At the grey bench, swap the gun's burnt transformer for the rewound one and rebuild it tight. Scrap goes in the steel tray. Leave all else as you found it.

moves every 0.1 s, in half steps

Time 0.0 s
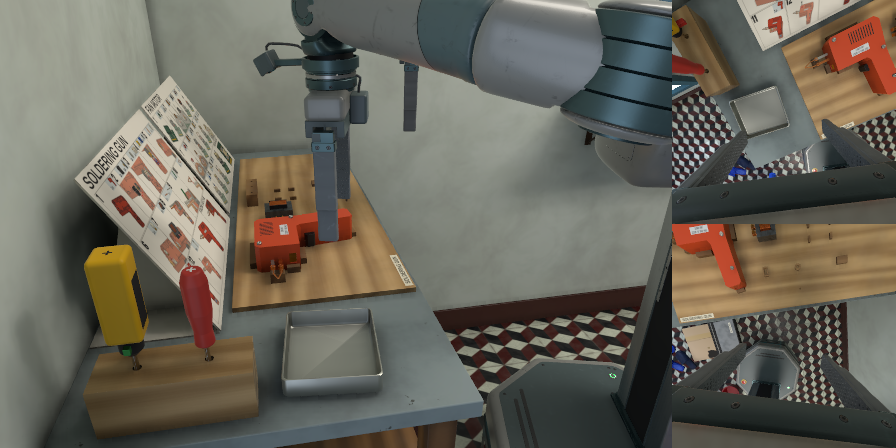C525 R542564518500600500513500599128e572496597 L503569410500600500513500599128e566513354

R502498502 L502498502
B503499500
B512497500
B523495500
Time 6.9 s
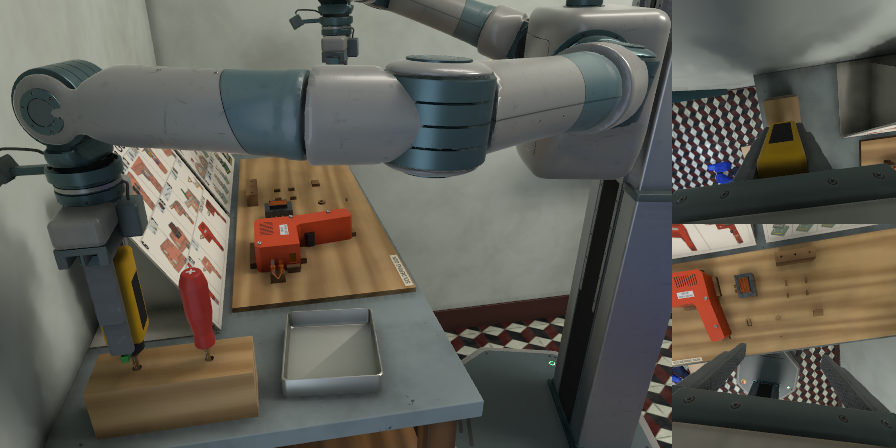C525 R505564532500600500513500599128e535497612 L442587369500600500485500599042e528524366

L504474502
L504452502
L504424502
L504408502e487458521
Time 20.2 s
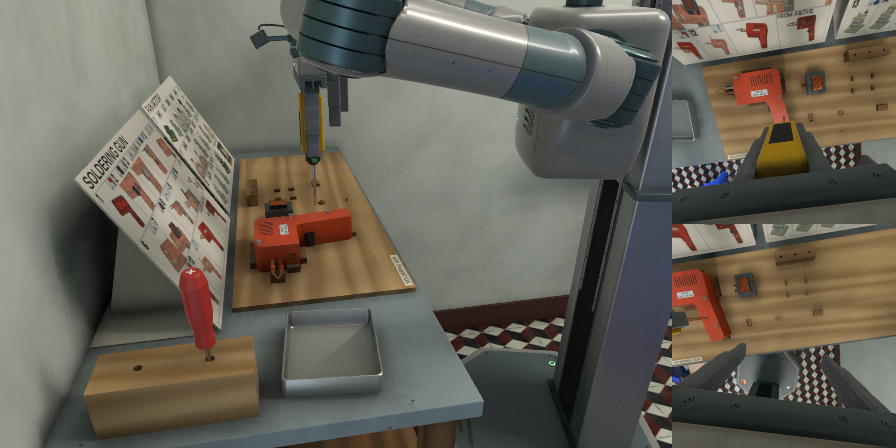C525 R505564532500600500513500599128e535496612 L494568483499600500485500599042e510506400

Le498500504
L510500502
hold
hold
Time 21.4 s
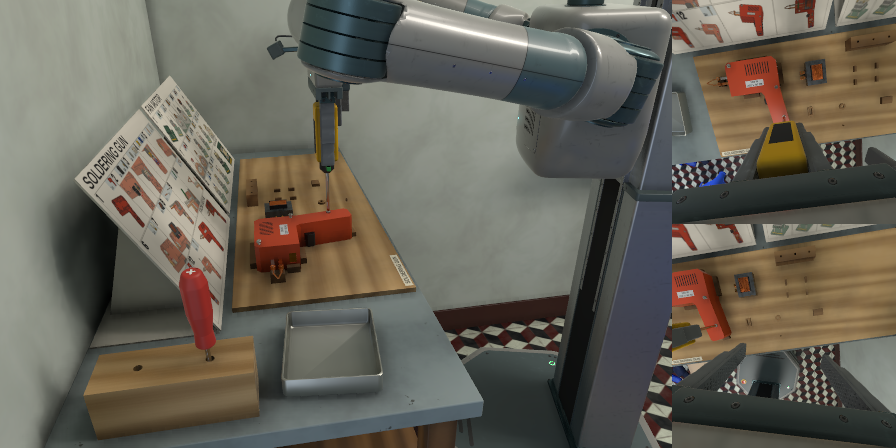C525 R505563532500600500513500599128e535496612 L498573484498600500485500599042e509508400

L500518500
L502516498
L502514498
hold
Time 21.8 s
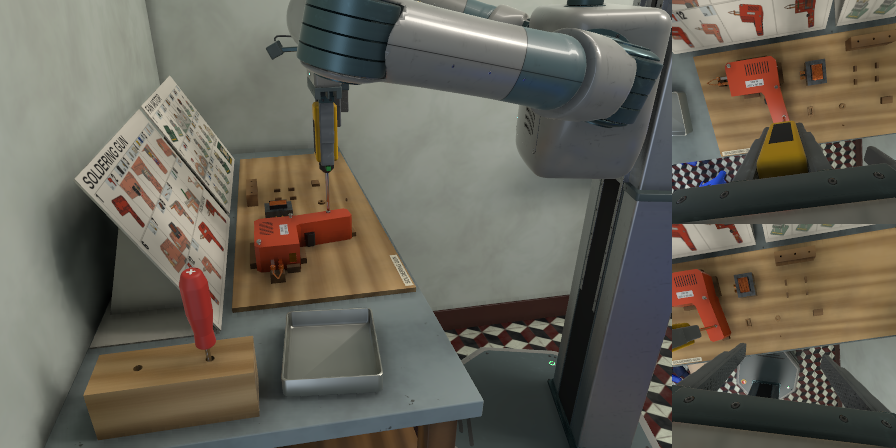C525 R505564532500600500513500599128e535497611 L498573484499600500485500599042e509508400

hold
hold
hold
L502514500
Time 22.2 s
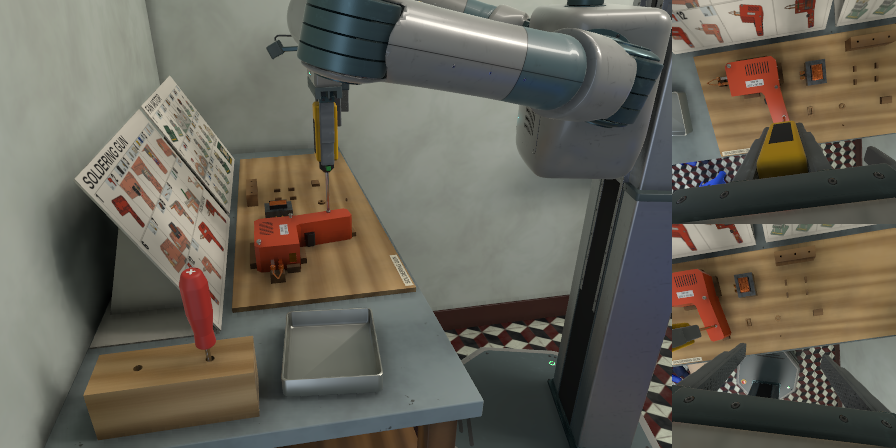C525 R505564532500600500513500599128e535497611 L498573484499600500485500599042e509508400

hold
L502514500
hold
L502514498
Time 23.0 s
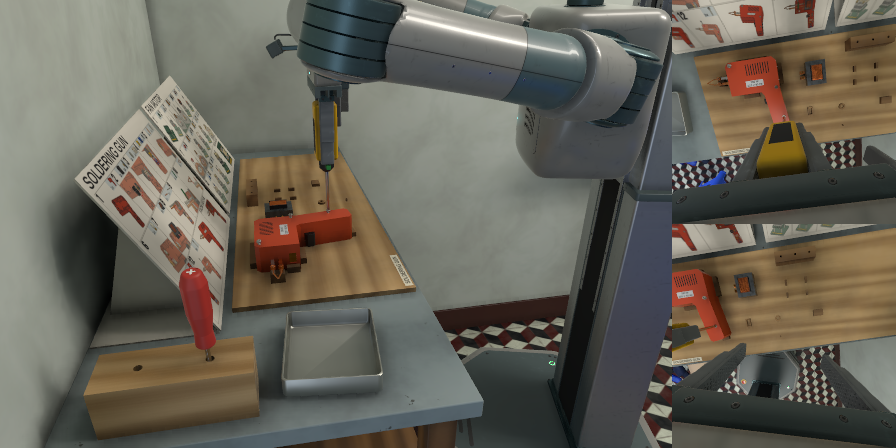C525 R505564532500600500513500599128e535497611 L498572484499600500485500599042e509508400

hold
L502514500
hold
hold
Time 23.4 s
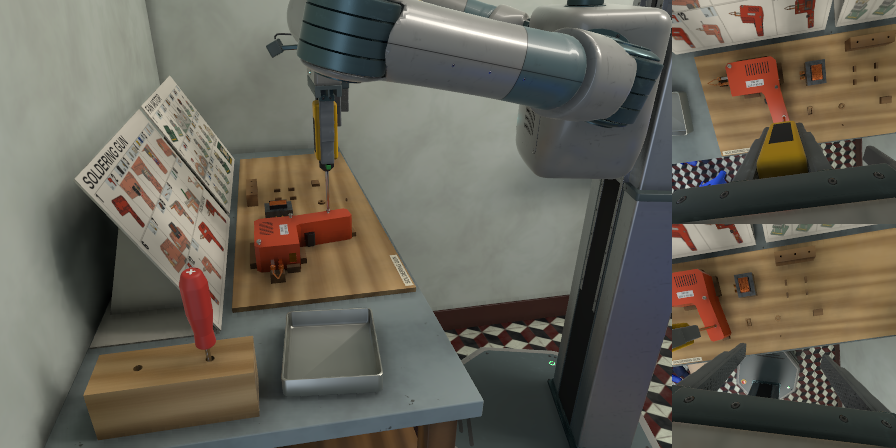C525 R505564532500600500513500599128e535497611 L498572484499600500485500599042e509507400

L502514498
hold
L502514498
hold
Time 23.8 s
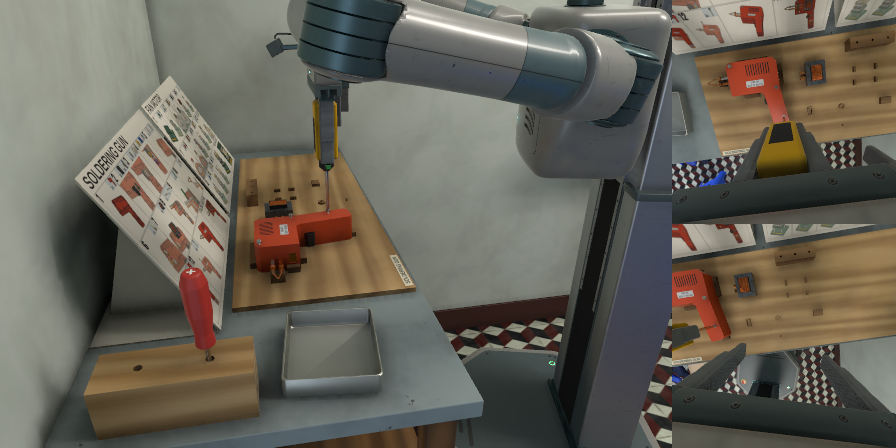C525 R505564532500600500513500599128e535497611 L498572484498600500485500599042e509507400

hold
L502512500
hold
hold
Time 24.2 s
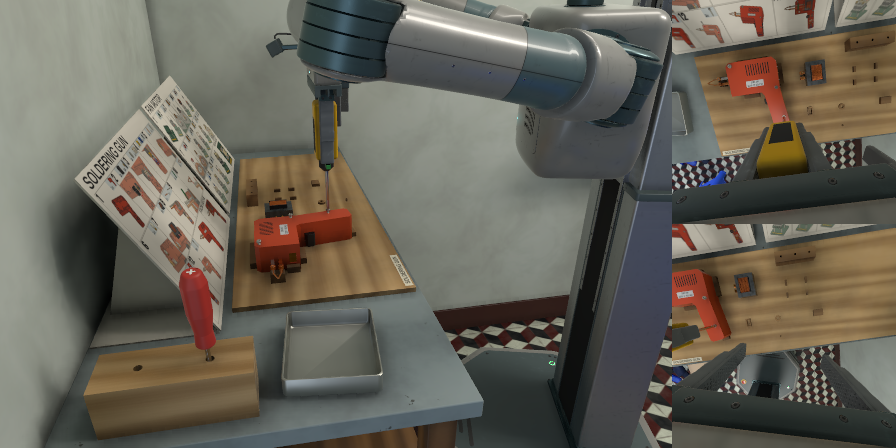C525 R505564532500600500513500599128e535497611 L498572484499600500485500599042e509507400

hold
L504504498
L504496498
L502490500
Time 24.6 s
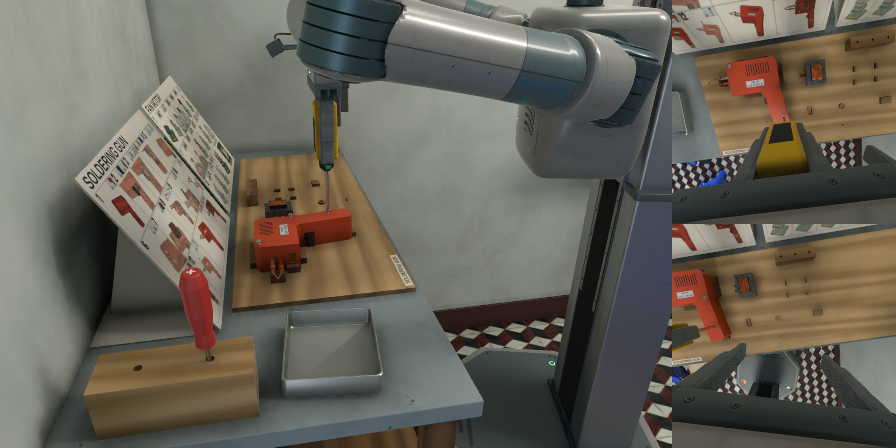C525 R505564532500600500513500599128e535497611 L498572484499600500485500599042e509507400

L502484500
L500482496
L497486486
L484488459
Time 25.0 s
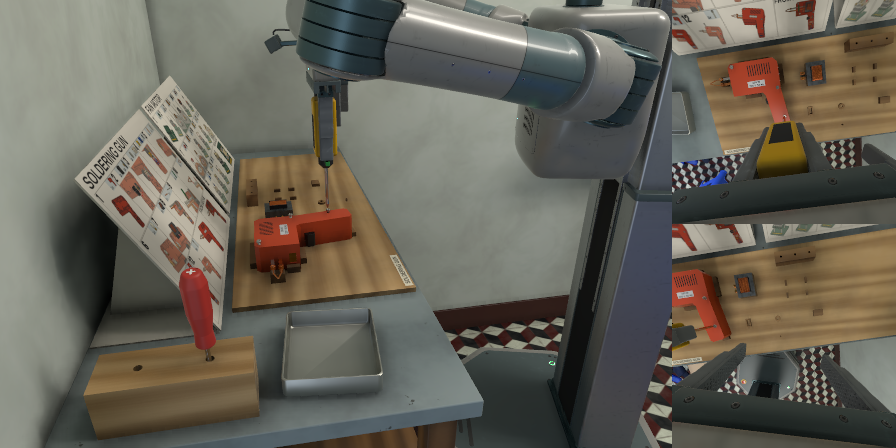C525 R505564532500600500513500599128e535496611 L497570483499600500485500599042e510507399

L467486428
L452482400
L443480381e544512414
L440480371e548512416
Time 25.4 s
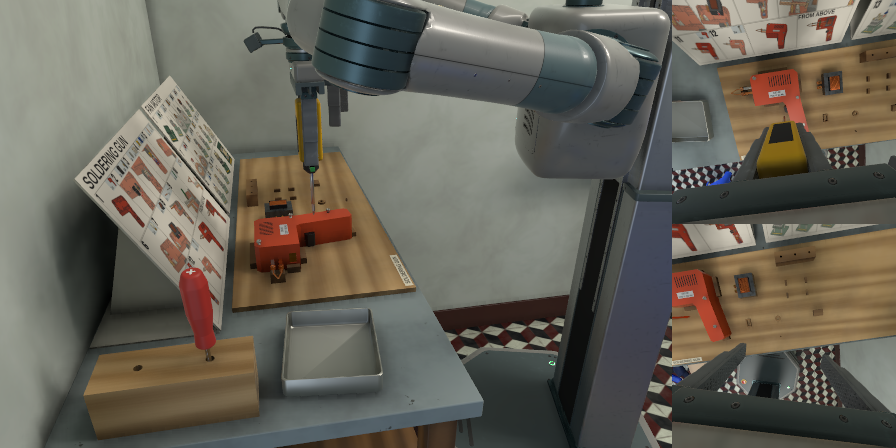C525 R505564532500600500513500599128e535496612 L490568467499600500485500599042e515509387

L438478369e550510422
L438478371e547512430
L436478371e543514440
L436478371e538512450
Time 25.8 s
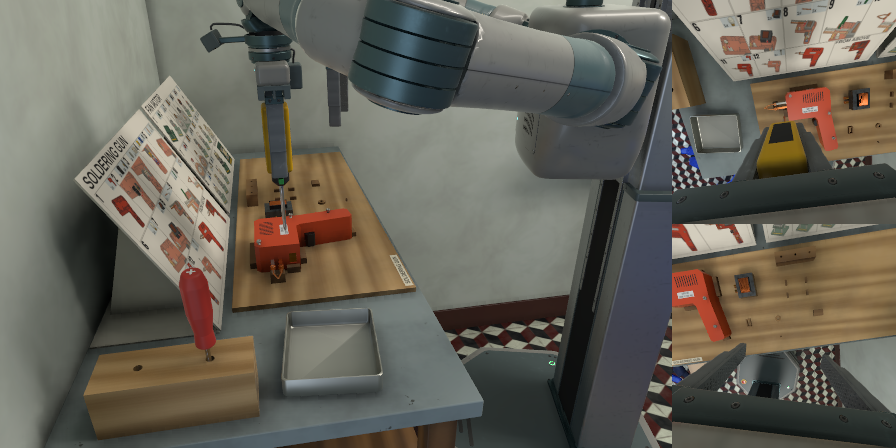C525 R505564532500600500513500599128e535496612 L478564444499600501485499599042e524511373

L436478371e534508459
L438478371e530504467
L438476371
L438476371
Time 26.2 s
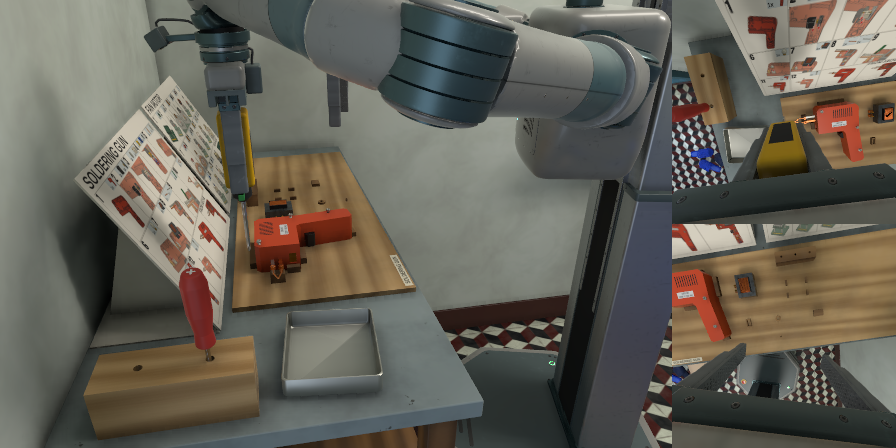C525 R505564532500600500513500599128e535497612 L467561420500600501485499599042e531512366

L436476371
L436478371
L436478371
L438478371
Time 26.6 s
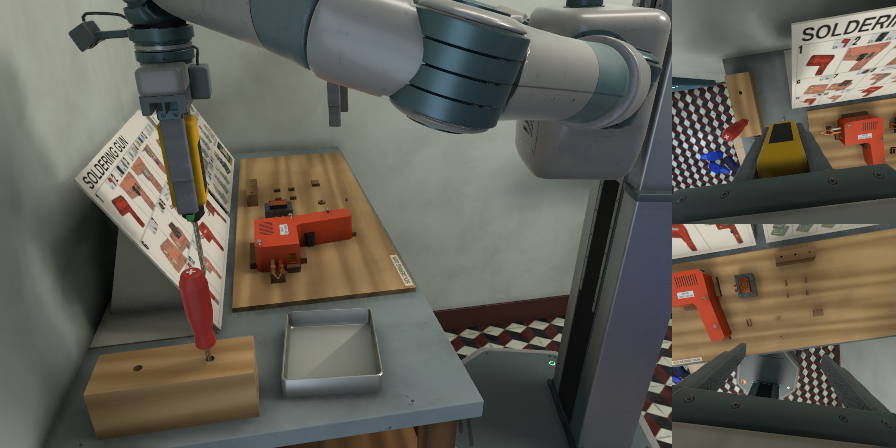C525 R505564532500600500513500599128e535497612 L455558397500600501485499599042e532513365

L440482373e477486527
L443496379e472488533
L451514390
L468542420
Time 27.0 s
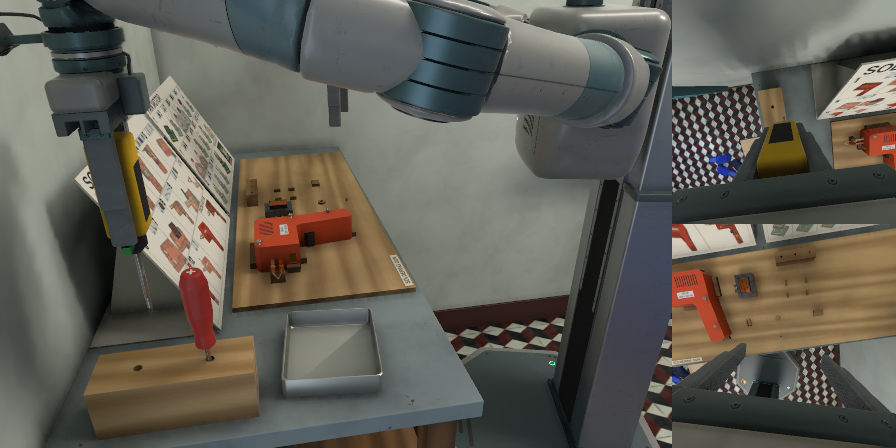C525 R505564532500600500513500599128e535497612 L445558374500600501485499599042e528511369

L482562455
L493550482
hold
hold
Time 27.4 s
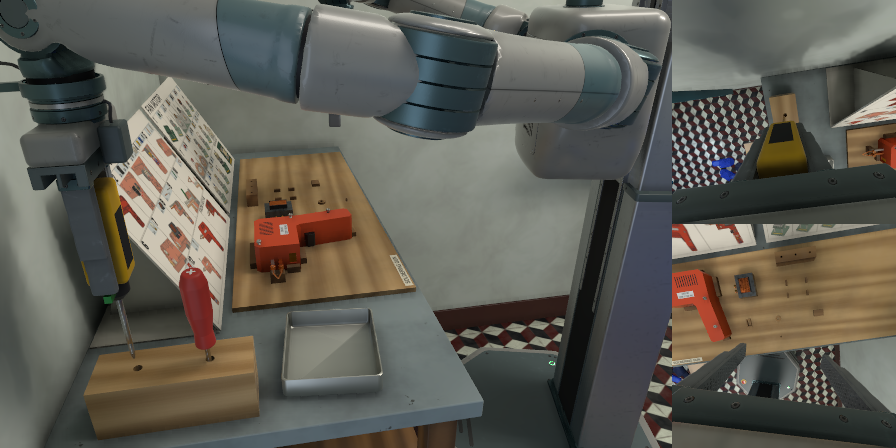C525 R505564532500600500513500599128e535497612 L442567368499600500485500599042e527515369

hold
hold
hold
hold
L504496504
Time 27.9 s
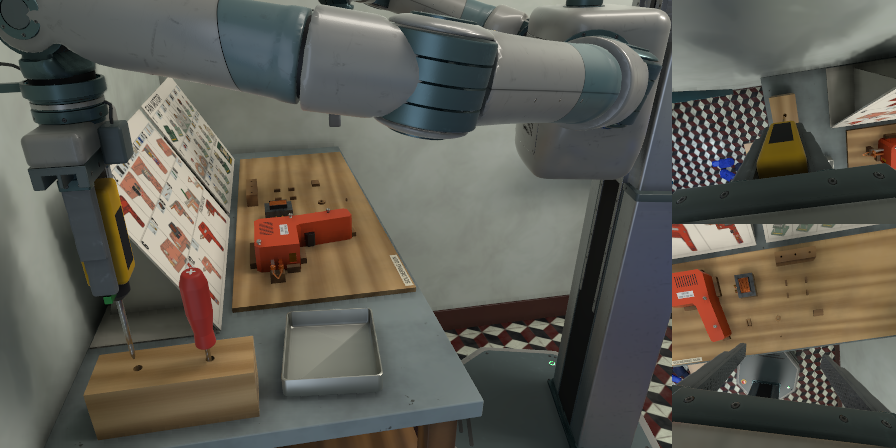C525 R505564532500600500513500599128e535497612 L442567368499600500485500599042e527515369

hold
hold
hold
L504502504
L504512504500498500500
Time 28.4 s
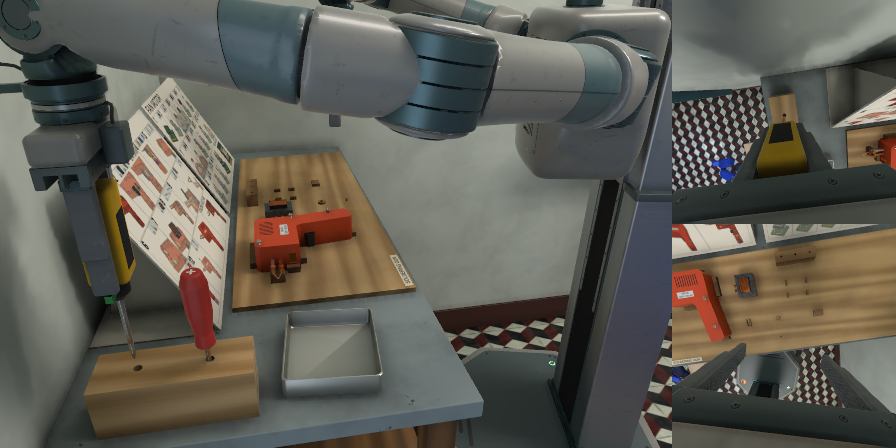C525 R505564532500600500513500599128e535497612 L442567369499600500485500599042e527515369

L504522504
L502528502
L502542502
L504554502
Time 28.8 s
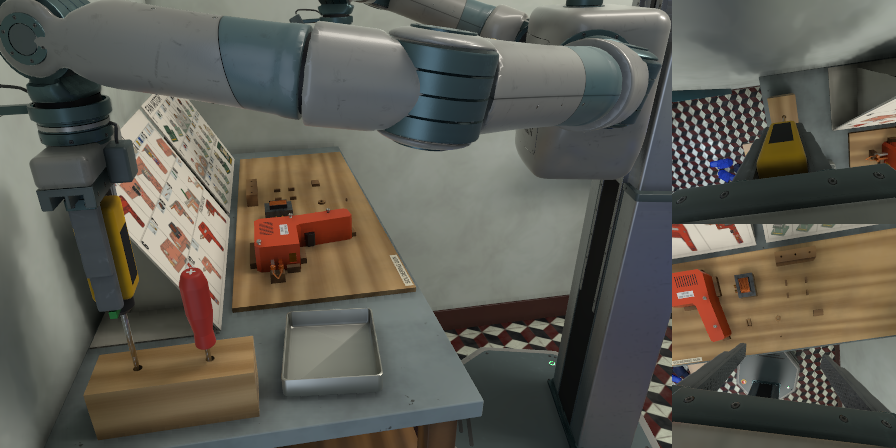C525 R505564532500600500513500599128e535497612 L442573369499600500484500599042e528518368

L504560502
L504556502
L504544502
L504528502
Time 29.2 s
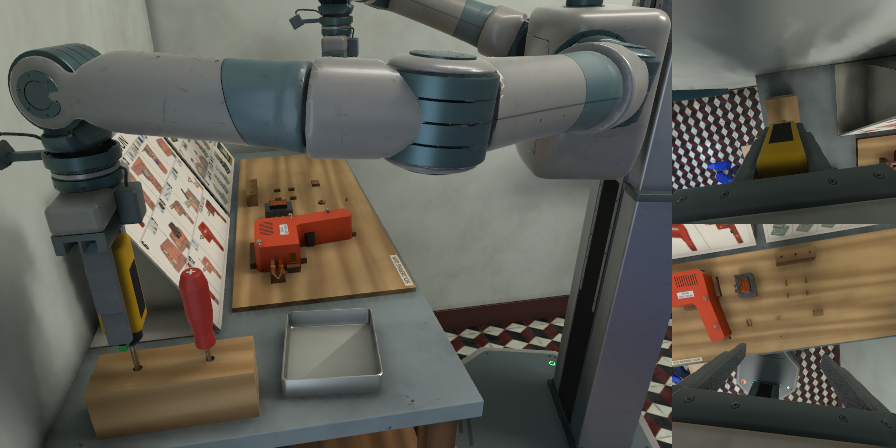C525 R505564532500600500513500599128e535497612 L442584369499600500484500599042e528523366

L502514504
hold
L504500502
L504496502
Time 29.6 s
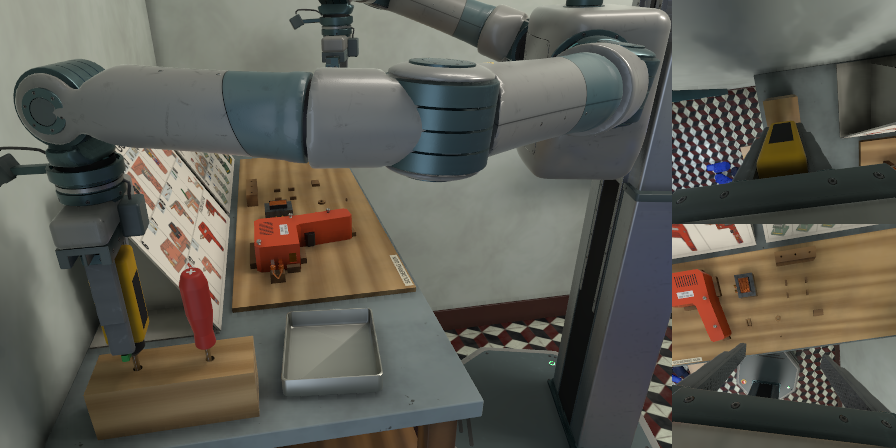C525 R505564532500600500513500599128e535497612 L442587369499600500484500599042e528524366

hold
hold
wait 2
L502496502500500500530
hold
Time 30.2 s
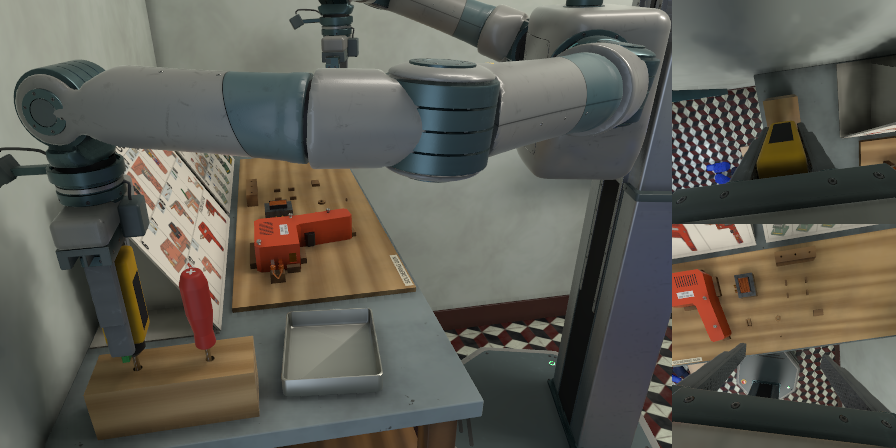C525 R505564532500600500513500599128e535497612 L442587369499600500484500599062e529524366

hold
hold
L504488500
L504466500
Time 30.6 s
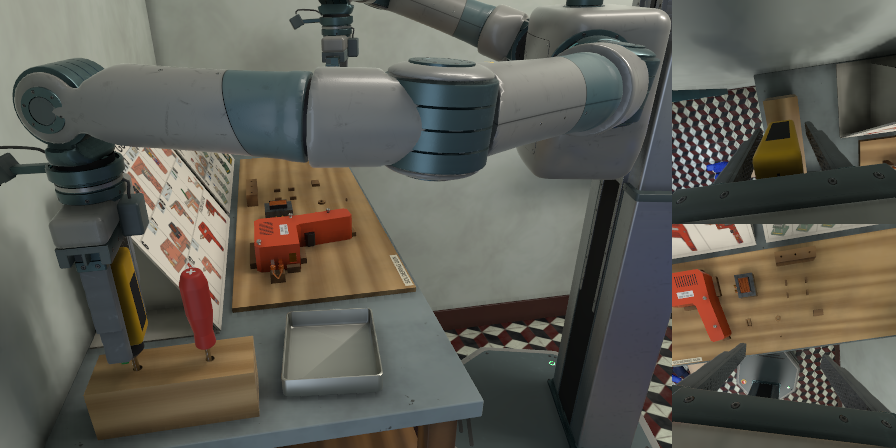C525 R505564532500600500513500599128e535497612 L442586369499600500484500599072e528524366

L504438502
L504416502
L504398502
L504384502
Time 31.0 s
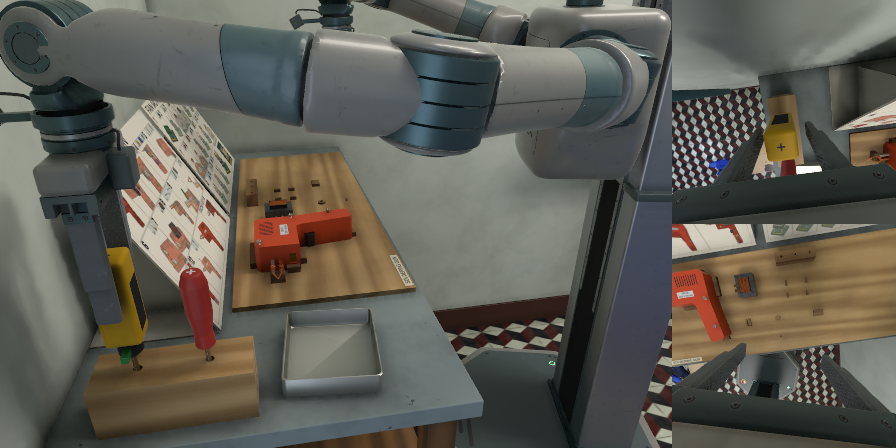C525 R505564532500600500513500599128e535497612 L442571369499600500484500599072e528519367

L502372502
L502364502
L511384521
L528428555500498500500
